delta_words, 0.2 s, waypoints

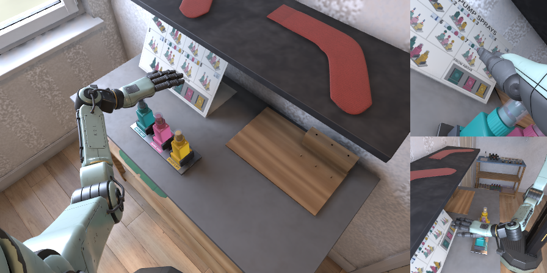R -190 792 686, 38 89 25, 74 -45 50, 34, tips 69 124 89, 34 172 115, 6 183 122, -23 173 117. Base. Camera 888, -1 83 55, 100 1 0

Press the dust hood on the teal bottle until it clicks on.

R left 11 up 45 near 10 tipaway 1 tipright 1 close 1t500501500m500500500r500499500 B500500500
